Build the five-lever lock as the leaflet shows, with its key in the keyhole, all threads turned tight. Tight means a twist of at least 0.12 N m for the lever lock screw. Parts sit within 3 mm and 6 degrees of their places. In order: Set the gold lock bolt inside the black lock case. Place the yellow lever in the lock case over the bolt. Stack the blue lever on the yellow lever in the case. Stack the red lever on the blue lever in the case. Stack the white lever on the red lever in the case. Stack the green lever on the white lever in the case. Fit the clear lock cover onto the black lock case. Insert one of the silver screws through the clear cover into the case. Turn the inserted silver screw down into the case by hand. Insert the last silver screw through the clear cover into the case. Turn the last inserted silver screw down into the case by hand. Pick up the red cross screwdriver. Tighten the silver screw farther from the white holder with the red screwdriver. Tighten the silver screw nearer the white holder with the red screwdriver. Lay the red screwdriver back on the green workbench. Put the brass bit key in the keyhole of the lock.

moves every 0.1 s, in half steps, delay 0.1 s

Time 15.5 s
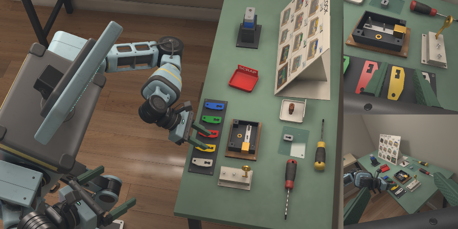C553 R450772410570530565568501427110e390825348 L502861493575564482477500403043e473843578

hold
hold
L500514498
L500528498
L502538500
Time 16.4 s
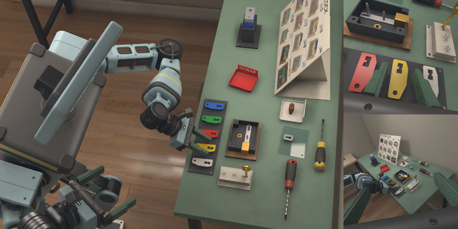C553 R450772410570530565568501427110e390825348 L502870493574564482477499403043e471847578

hold
L500500500502500500460
L500500500502500500460
L500500500500500500460
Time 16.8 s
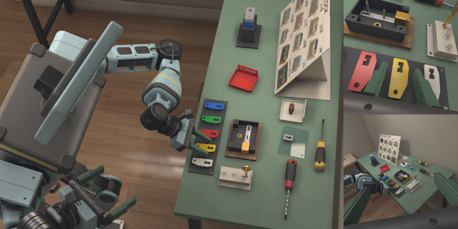C553 R450772410570529565568501427110e390825348 L502870493574565483477500403030e471847578

L500500500500500500470
L500500500
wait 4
L500496500
L500490500500502500500
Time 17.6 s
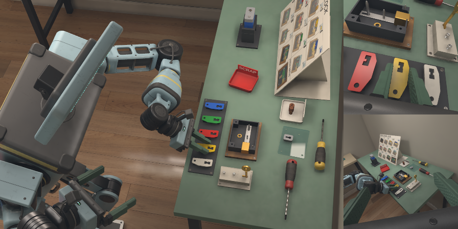C553 R450772410570530565568501427110e390825348 L502870493574565483477500403027e471847578

L502468498500516500500
L506448496500532500500
L518440499500550500500e484448567
L530444502500560500500e473446582
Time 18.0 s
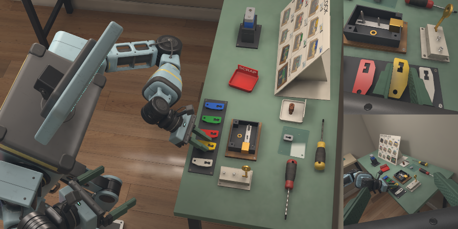C553 R450772410570529565568501427110e390825348 L503864492572565474466500406027e471843582

L542454505500564500500
L549464509498564500500
L551474511498560500500
L551482513500556500500e489472523
